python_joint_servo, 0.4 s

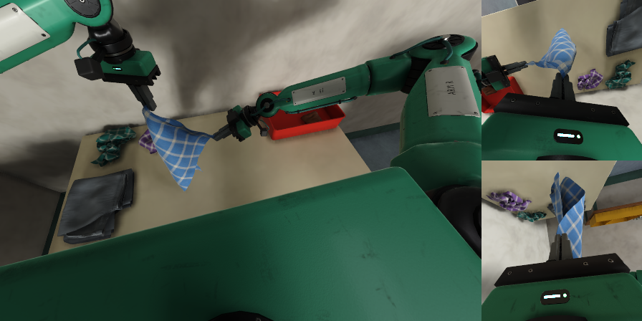R joints 92 45 -115 117 -59 17 132, 496 -25 332, 5 83 -55, -100 6 0, 2. L joints 98 37 -80 112 103 -102 -126, 501 129 506, -3 0 -100, 38 92 -1, 2. Torso joints 826. Base. Head -14 60. Camera 121 -17 800, 48 -12 -87, -25 -97 0
right.servo_j([1.601, 0.792, -2.002, 2.044, -1.022, 0.292, 2.305])
right.gripper.move(0.002)
left.servo_j([1.717, 0.650, -1.393, 1.950, 1.806, -1.777, -2.199])
left.gripper.move(0.002)
torso.move(0.826)
base.move(0.000, 0.000, 0.000)
head.move(-0.249, 1.049)

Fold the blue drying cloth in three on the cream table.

right.servo_j([1.659, 0.816, -1.974, 2.008, -1.001, 0.462, 2.304])
right.gripper.move(0.000)
left.servo_j([1.720, 0.639, -1.426, 1.898, 1.802, -1.760, -2.039])
left.gripper.move(0.004)
torso.move(0.828)
